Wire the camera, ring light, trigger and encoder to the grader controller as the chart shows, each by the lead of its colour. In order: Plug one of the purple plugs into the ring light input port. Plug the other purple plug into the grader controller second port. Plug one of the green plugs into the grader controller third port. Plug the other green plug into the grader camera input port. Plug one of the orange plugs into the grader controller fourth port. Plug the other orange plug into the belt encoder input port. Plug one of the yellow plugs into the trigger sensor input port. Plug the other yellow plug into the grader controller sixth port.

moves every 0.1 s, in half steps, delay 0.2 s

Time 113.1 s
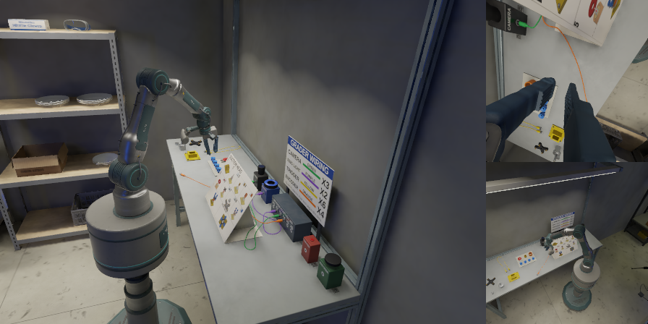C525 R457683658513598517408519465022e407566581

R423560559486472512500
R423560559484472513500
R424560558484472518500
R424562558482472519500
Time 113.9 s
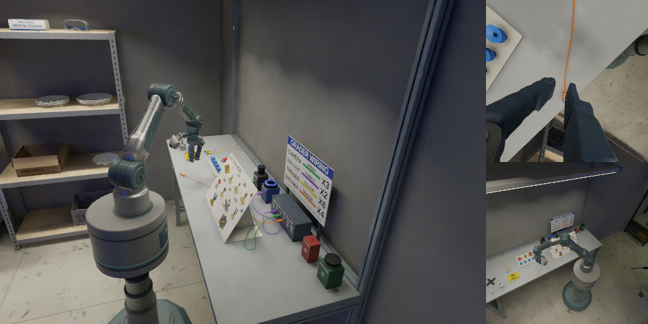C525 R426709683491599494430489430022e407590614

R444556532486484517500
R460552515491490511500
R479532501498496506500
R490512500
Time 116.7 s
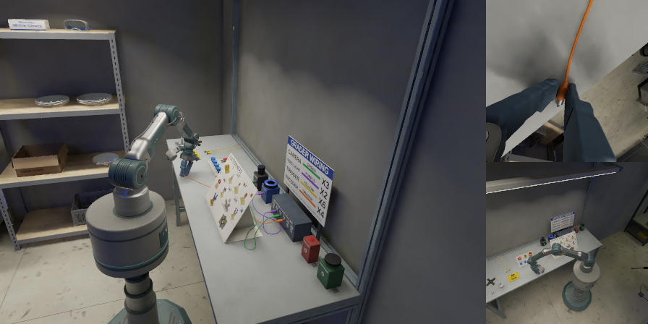C525 R409738690477594476447467422016e406619633

hold
hold
hold
hold
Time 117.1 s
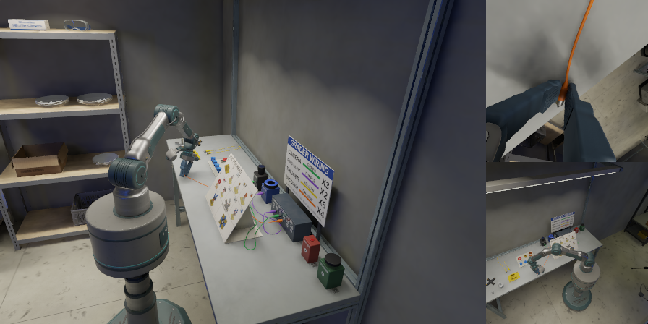C525 R410738690478594476447467422012e406619633

hold
R500480497502502497500
R505456497507506495500
R521436493511514489500
R541430487515520484500
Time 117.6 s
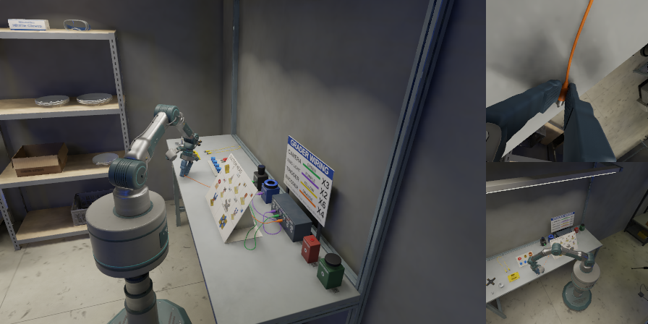C525 R410737690478595476446468422011e405618633

R566428481515522481500
R584430477514524483500
R595438473511526486500
R598444473510526487500
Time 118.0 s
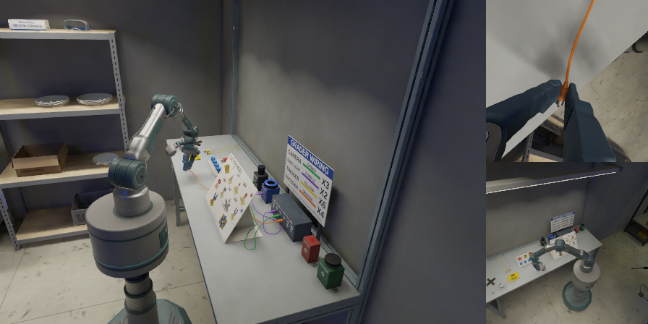C525 R418724688486598488434481427011e406602624

R601448472509528489500
R603454472506530489500
R606462472503530492500
R608470473502532494500
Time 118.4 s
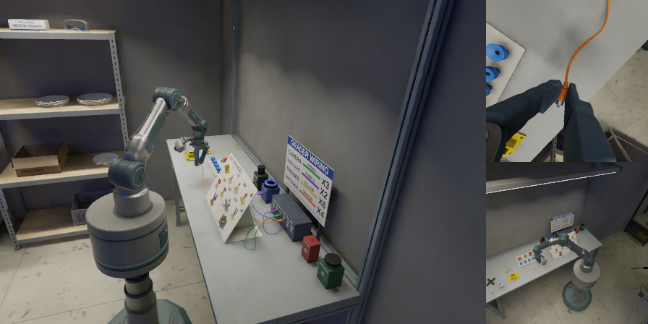C525 R438713682493600498420493440011e413592613

R609478474499532494500
R611486472498534496500
R611496472497534498500
R610504470496536499500
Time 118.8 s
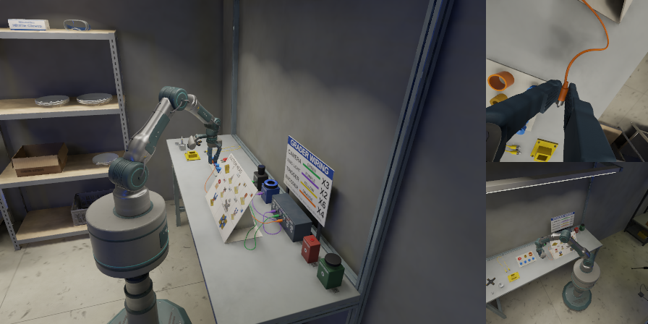C525 R461706677497600501408497460011e422591608

R607510464494538498500
R602512458494538498500
R591514449494538498500
R583514440494538498500
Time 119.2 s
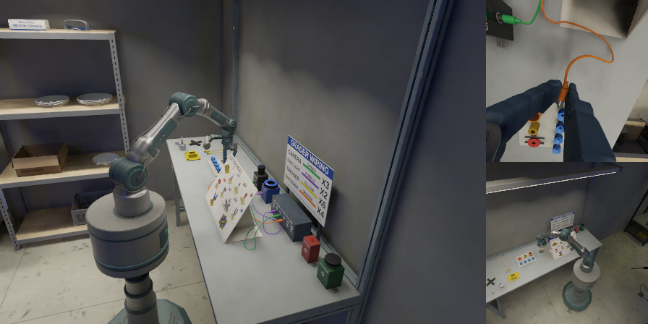C525 R484707671496600498401496485011e434598607

R573516433494540498500
R567514428497540498500
R560514420497538498500
R557512415497538498500
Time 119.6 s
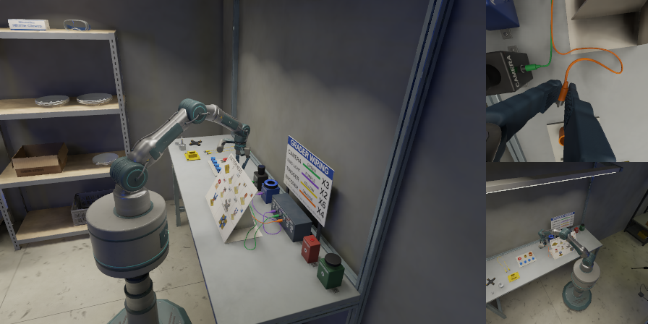C525 R502711659496600495401496514011e444604603

R552510408494540498500
R550508404496540499500
R546506399496538499500
R543504394498536499500
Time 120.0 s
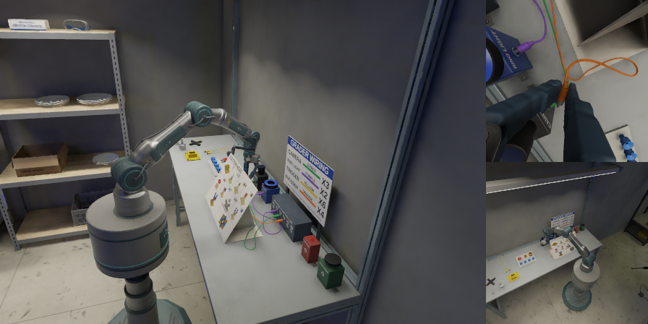C525 R515714642495600493409498541011e452604595

R538502393501534498500
R537502392505530497500
R533504399508524496500
R528506413511518496500
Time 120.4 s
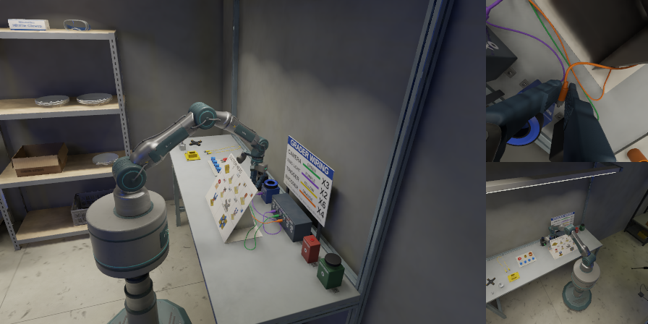C525 R524716621493600494423499564011e457602584

R516502447508510496500
R504498478502504497500
hold
hold
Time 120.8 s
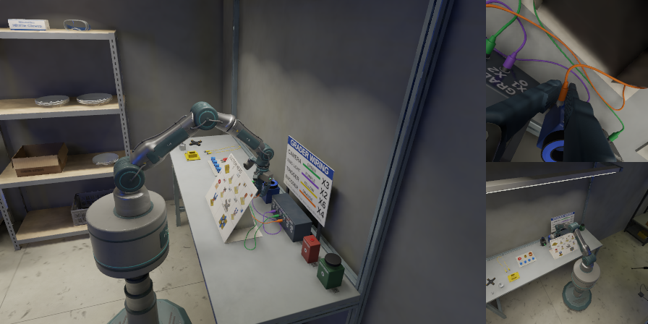C525 R530717604495600502433495574011e460599573

hold
hold
B501496500
B504485500
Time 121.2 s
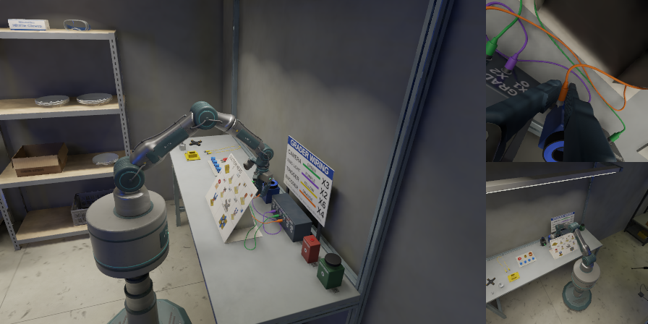C525 R530717604496600501433496574011e460599573

B509470500
B513457500
B515448500
B516445500
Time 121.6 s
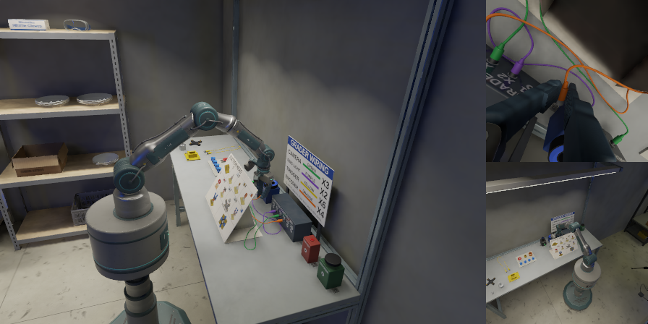C525 R532717598496600501433497574011e462599567

B515448499
B512457499
B508471500
B504487500
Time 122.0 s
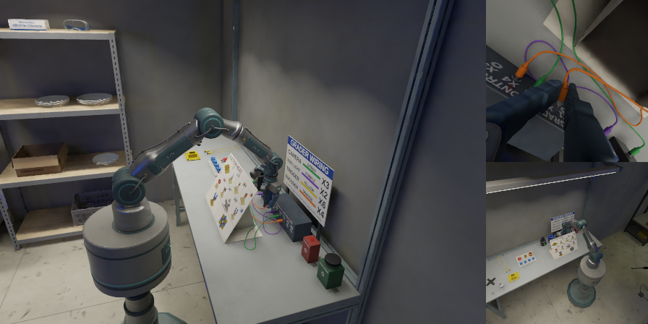C525 R539717576496600502433496574011e469599546

hold
hold
hold
hold
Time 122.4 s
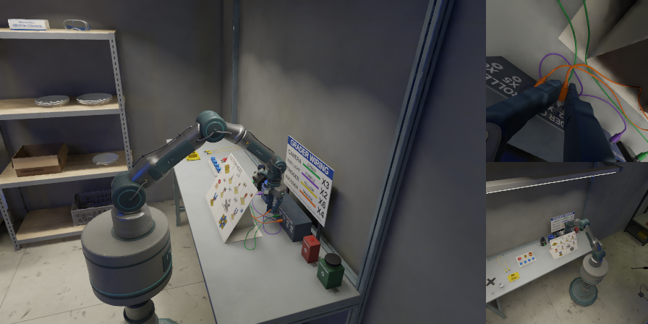C525 R541717569496600502433496574011e471598539

hold
hold
hold
hold
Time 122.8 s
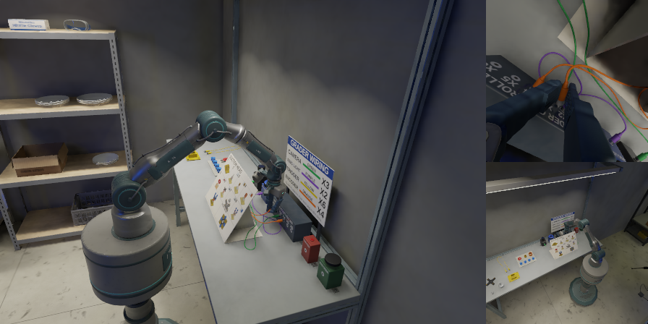C525 R541717569496600501433496574011e472599539

R512496466501506493500
R523494432501510488500
R531492402501514486500
R533492394500516484500
R532494391500516484500
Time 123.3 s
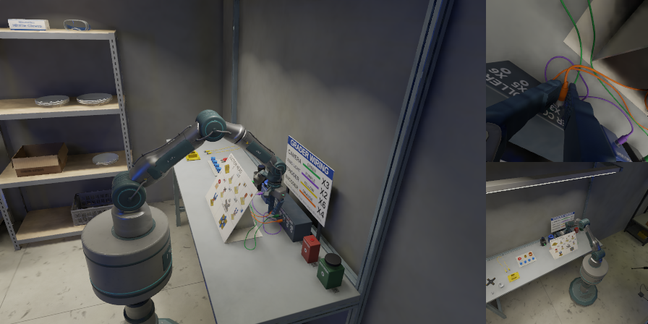C525 R544717563500600502436499576011e471597535

R531494392500514487500
R530496391499514489500
R531498389499514492500
R531498389499514492500
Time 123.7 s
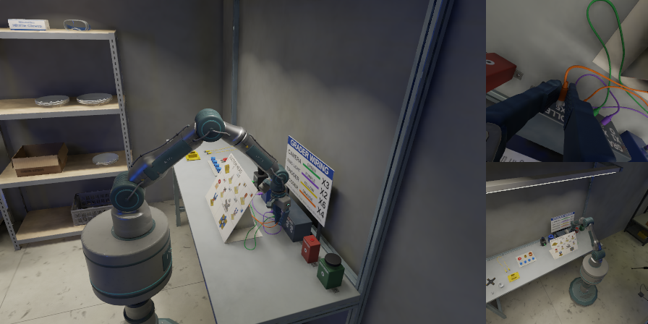C525 R551716541510599502444504583011e472593524

R530502391499512494500
R528504393500512497500
R528508393498512499500
R527512391499510502500
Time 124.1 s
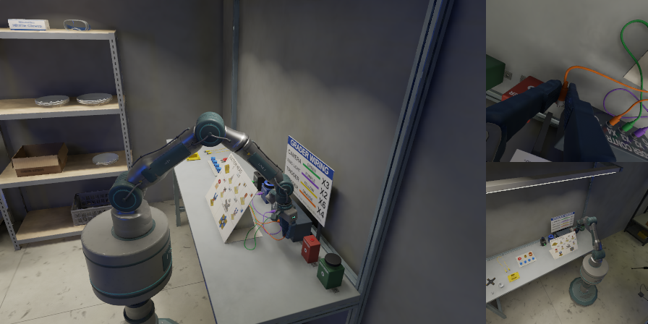C525 R557717518515599501453507588011e474593513

R527514391499510504500
R526518393499512507500
R526520396498512509500
R524524405497510510500
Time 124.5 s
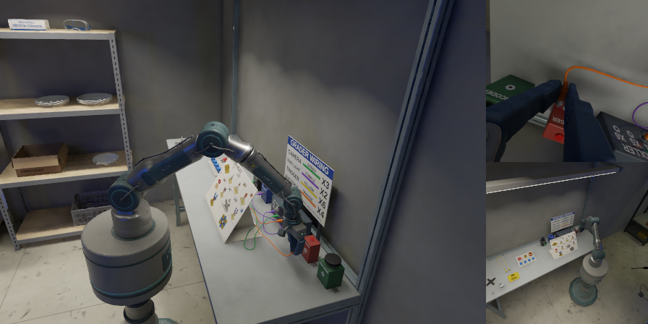C525 R563720496514599500460506591011e478599501

R523524419497508513500
R527524453
R531520486498502503500
R523512506
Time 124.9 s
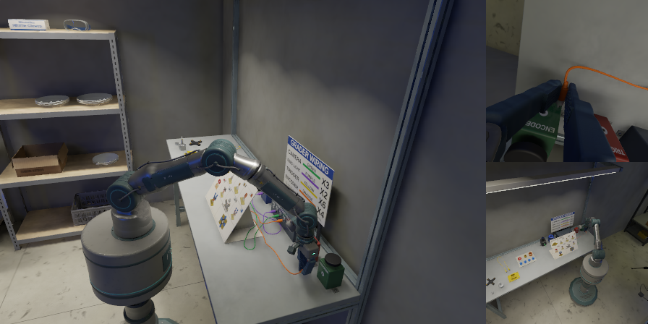C525 R569725476505600499466503594011e485612491

R511502506
hold
hold
hold
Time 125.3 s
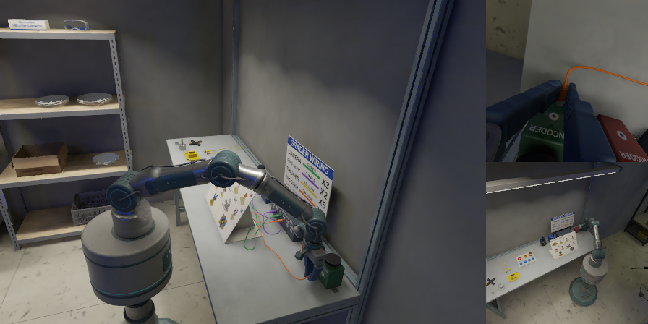C525 R574728474503600498467503594011e488620490

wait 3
R496498505
hold
hold
R499496502
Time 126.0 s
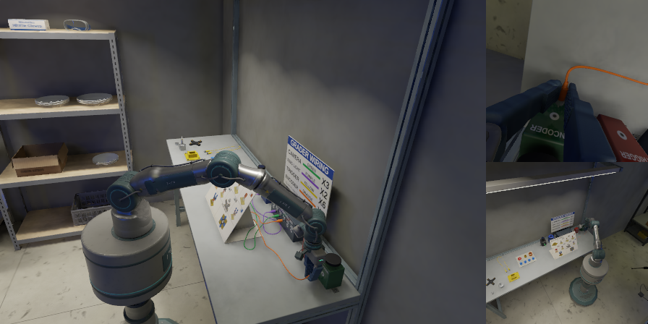C525 R574728474504600498467503594011e488620490

hold
R500496503
R509496505499500502500
R521494506
R521496506
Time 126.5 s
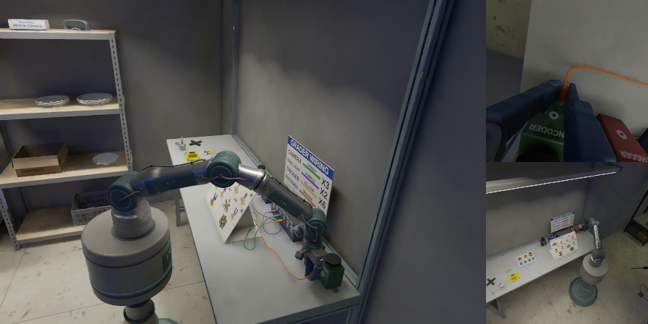C525 R575728474504600498467503594011e488621491

R515496507500500500500
R509498507
R508496506
hold
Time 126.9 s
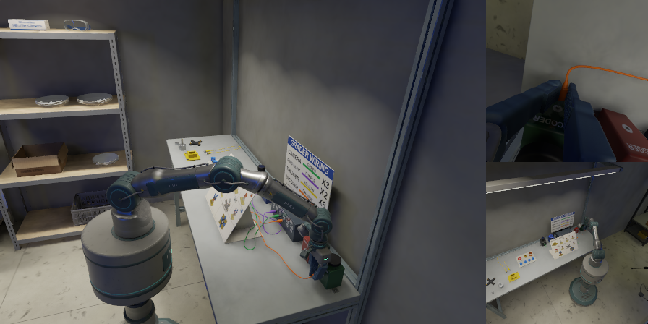C525 R579728475502600497467503594011e490626491

R502496504
hold
hold
R506496505
R511496506
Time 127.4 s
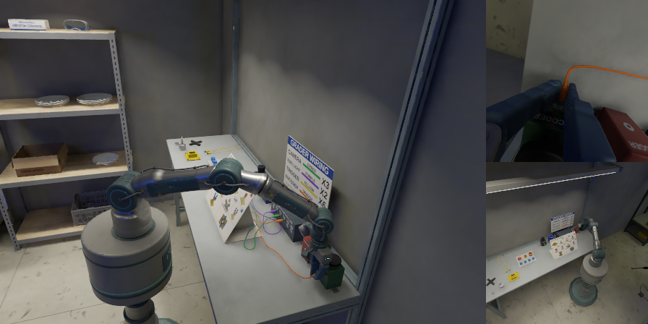C525 R580728475502600497467503594011e491628492

R512496507
R514496508
R514496508
R512496507
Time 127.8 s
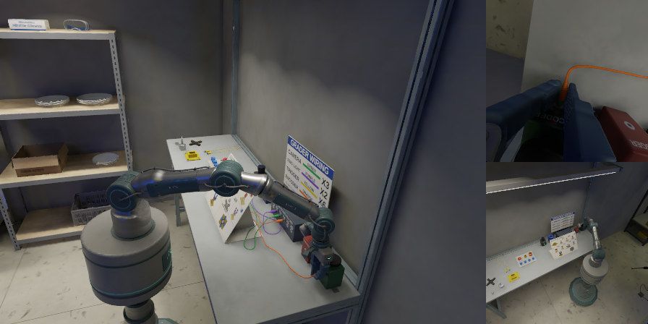C525 R581728476502600497467503594011e492631492

hold
hold
R502496504
R498496503
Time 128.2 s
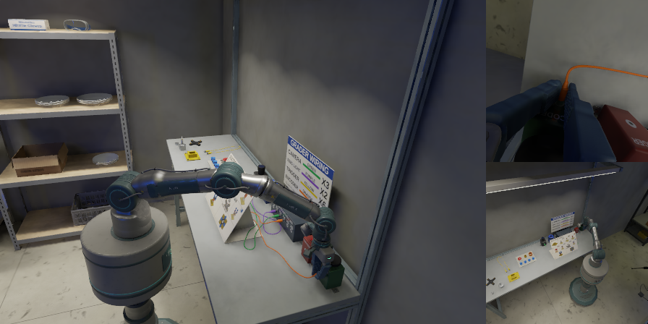C525 R582728476502600497467503594011e492632492

R496496502
R494496501
hold
hold
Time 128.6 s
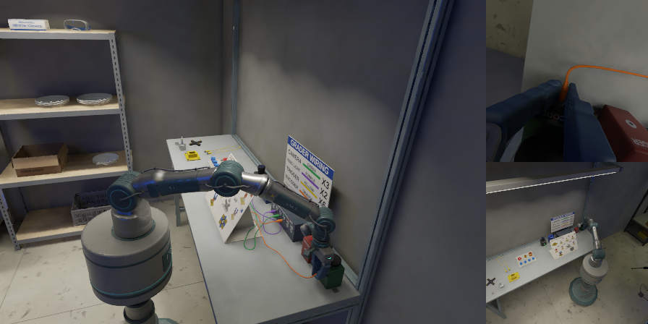C525 R582728476503600497467503594011e492631492

hold
R493496502500500500510
R493496502500500500506
hold
hold
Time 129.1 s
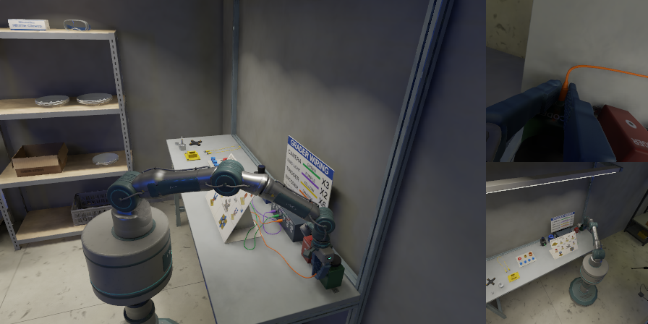C525 R582728476503600497467503594011e491630492

hold
hold
R498486503
R496468505
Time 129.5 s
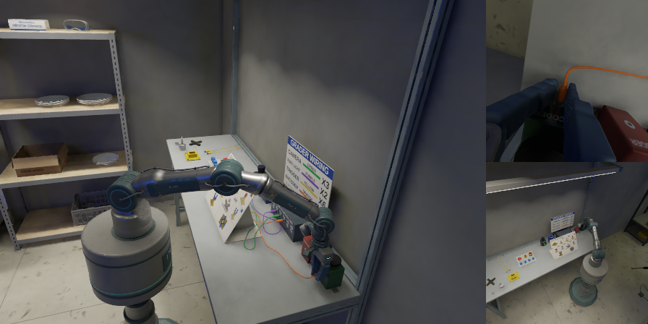C525 R581728476503600497467503594017e491629492

R492446507500498497504
R485434509500494497500
R475430513499486492500
R467432520500476487500
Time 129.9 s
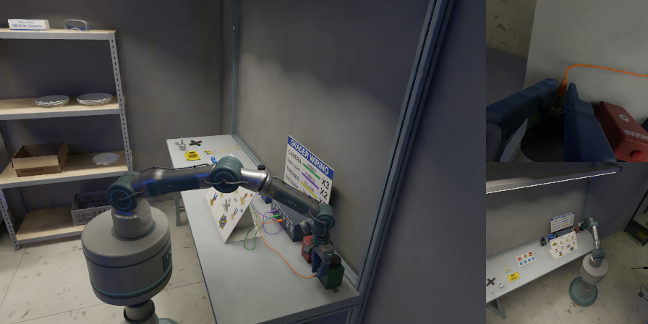C525 R581723476503600497467504594017e490625492

R459434526497470485500
R457434529497468485500
R458434533497468485500
R462434536497468485500
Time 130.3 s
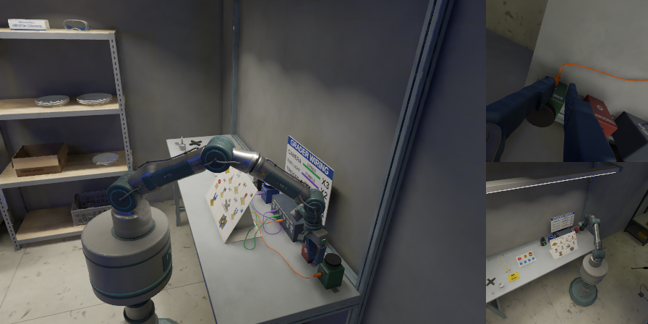C525 R575709480512599497453508588021e481605494

R462434539494468485500
R463432540493468487500
R462430542493468487500
R461430540493468487500
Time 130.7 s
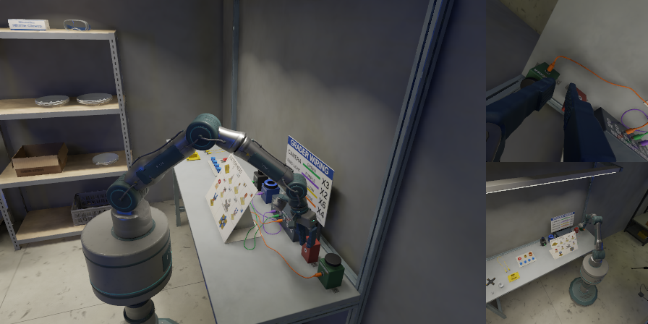C525 R567696487524597498435517574021e468588498

R462432539493468489500
R464436536492470491500
R473452527495480493500
R486476514498490496500
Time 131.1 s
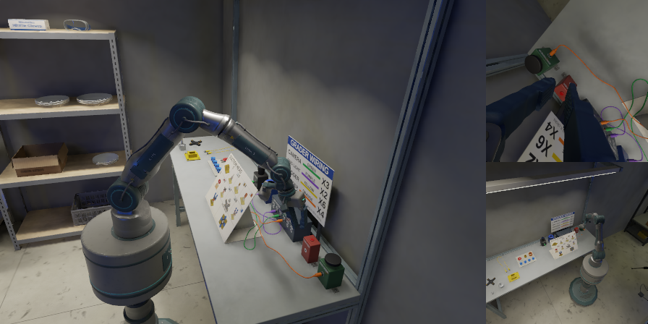C525 R559682495534594499422528556021e455575502

hold
hold
hold
hold
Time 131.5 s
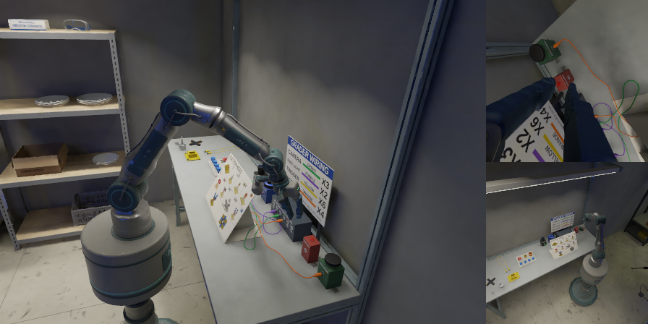C525 R556676499537593500418533547021e449571504

hold
R496496499
hold
hold
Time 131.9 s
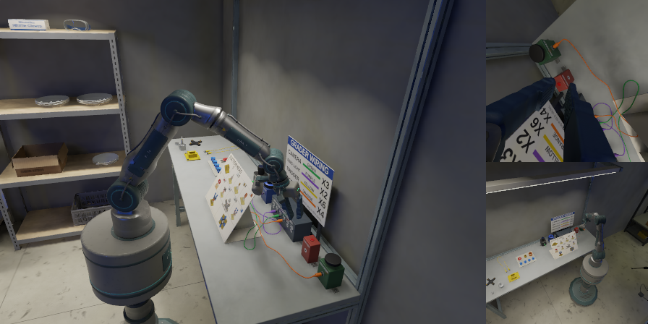C525 R556676499537593500418532548021e449571504

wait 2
B499503500
B498509500
B496515500
B493522500
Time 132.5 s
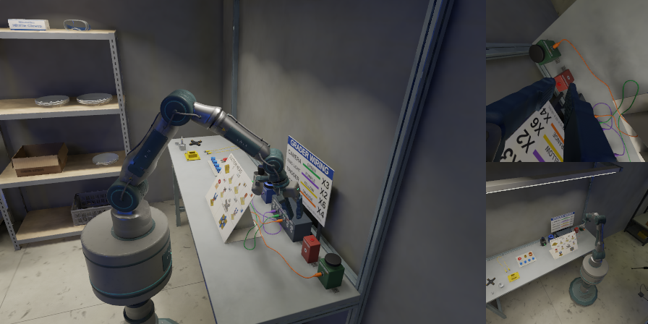C525 R556676499537593501418532548021e449571504

B491529500
B490535500
B489540500
B487546500
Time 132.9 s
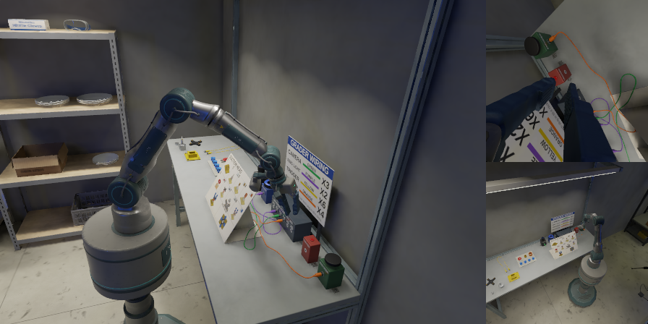C525 R553676507537593501418532548021e446571513

B485551500
B483556501
B482560501
B482564500
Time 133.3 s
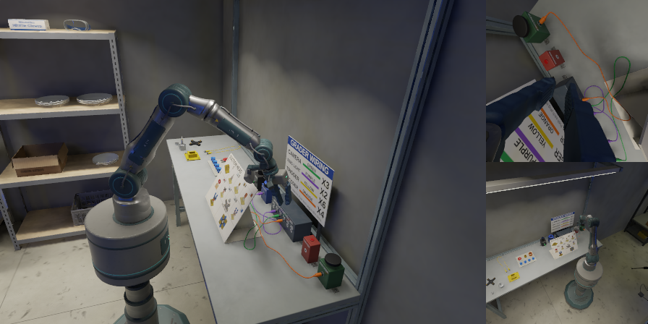C525 R547676525537593501418532548021e440571531

B481567500
B480569500
B479571501
B479573501
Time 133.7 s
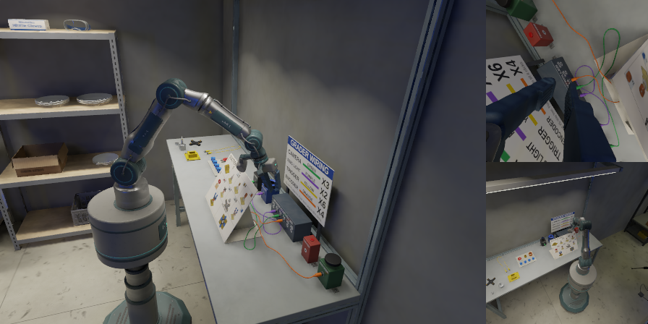C525 R539676551537593501418532548021e431571556

B478574500
B478574500
B479573500
B479572500
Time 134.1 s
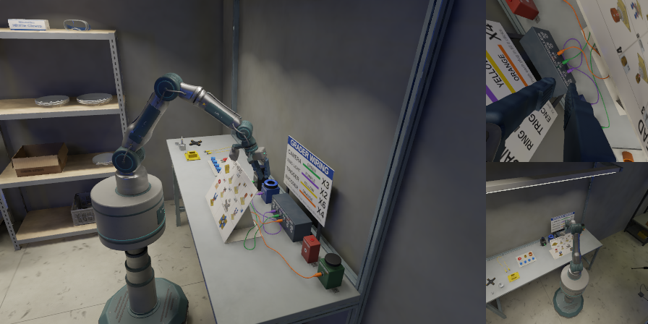C525 R529676581537593501418532548021e421571586

B480571500
B480568501
B481565501
B482562500
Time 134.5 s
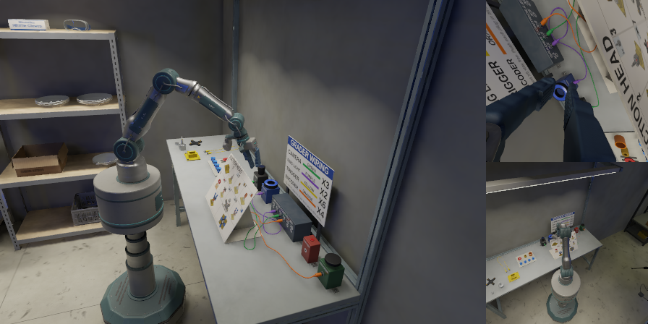C525 R519676611537593501418532548021e412571616

B483558500
B484554500
B486549500
B487544500
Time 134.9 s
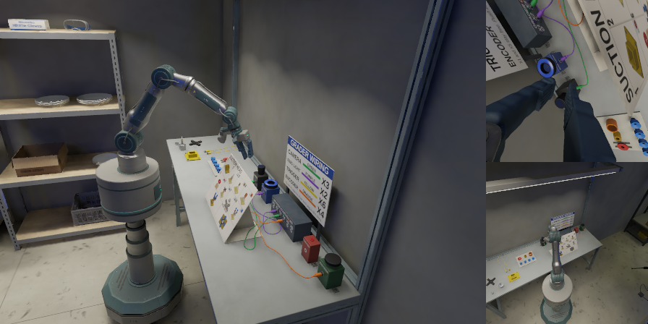C525 R510676637537593500418532547021e403571641

B489538501
B491532501
B493525500
B494519500
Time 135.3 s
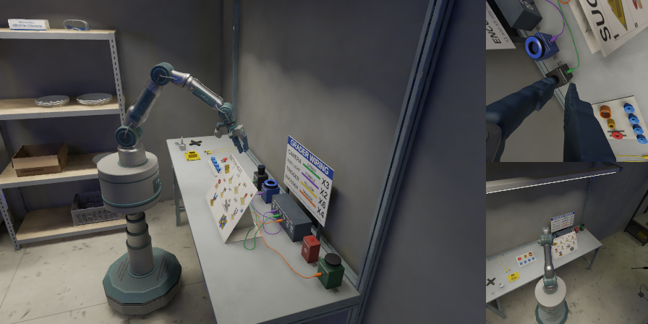C525 R504676656537593500418532547021e397571660

B496512500
B498506500
hold
hold
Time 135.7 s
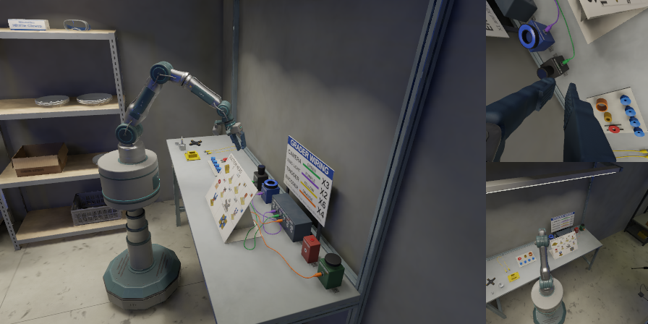C525 R501676664537593500418532547021e394571668

hold
hold
R486504524496488499500
R476514547493476499500
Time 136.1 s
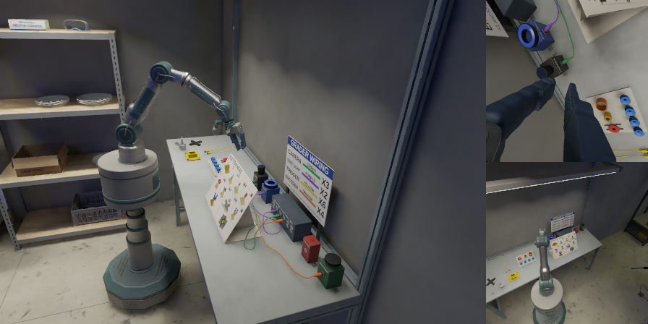C525 R501676664537593501418532547021e394571669

R467520565490468500500
R464522568488464499500
R463522570488462499500
R463520570488462499500
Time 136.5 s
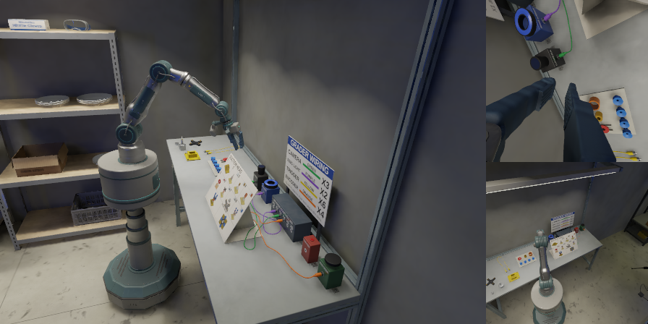C525 R497679672537593502412534534021e392570672

R463520570490462500500
R464522568490462500500
R464522568490462500500
R462522567487464500500
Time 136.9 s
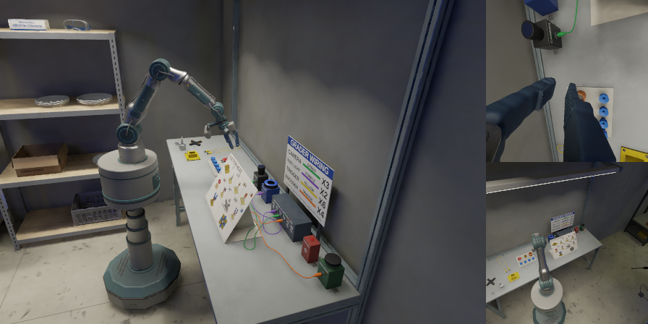C525 R490684687537593504407537506021e390568677

R462520567487464500500
R464520568488462499500
R464520568490462500500
R464522566489462501500
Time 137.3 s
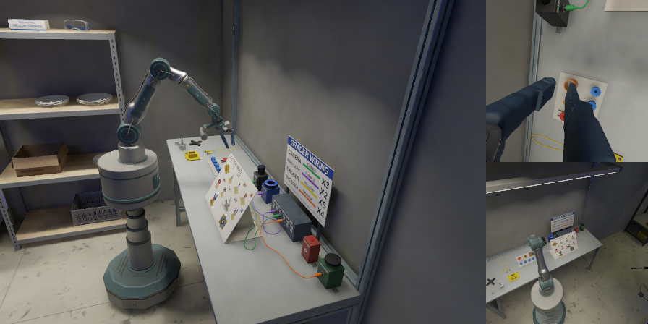C525 R483689701536593505410536478021e388568682

R464522566487462500500
R462522567487464500500
R462520567487464500500
R464518566487464500500
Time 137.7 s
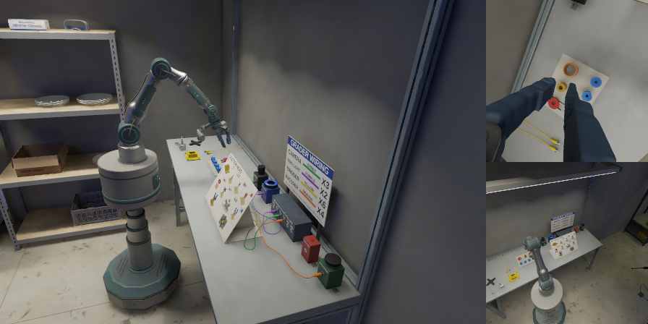C525 R476694715535594506420533451021e388569688

R465520564489462501500
R465520564488462503500
R465520564486464502500
R462520564486464502500
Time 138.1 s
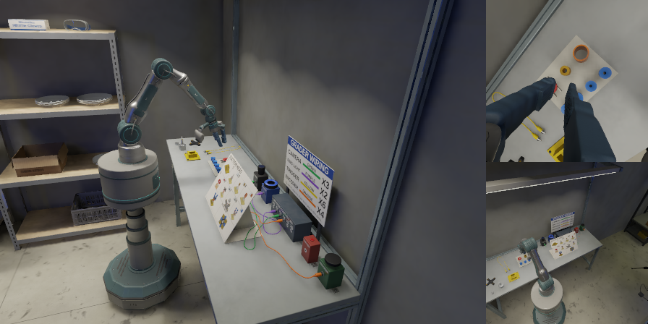C525 R469699729533594506436527428021e388571696

R461522563486464502500
R465520561485464503500
R465520561485464503500
R465520561483464505500
